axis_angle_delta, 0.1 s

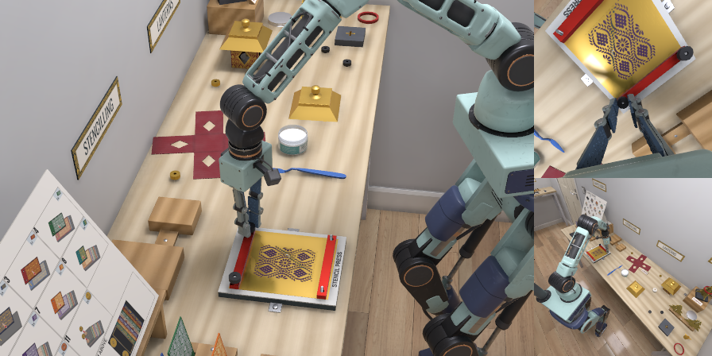R 596 92 49, 0 0 -100, 71 70 0, 23. Base. Camera 739 1319 1157, -11 -77 -63, -99 17 -3

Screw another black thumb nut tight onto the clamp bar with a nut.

rotation: 0.00 -0.01 -1.00 26.6; gripper: 1.0
base: 0.0 0.0 0.0
